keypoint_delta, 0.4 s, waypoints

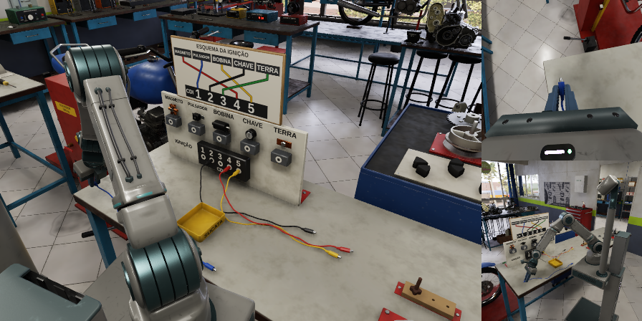R -496 646 894, -34 89 31, 67 0 74, 11. Base. Camera 714, -1 54 84, 100 1 0

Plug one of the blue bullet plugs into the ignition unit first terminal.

R576458514542499544538499513 B500500500
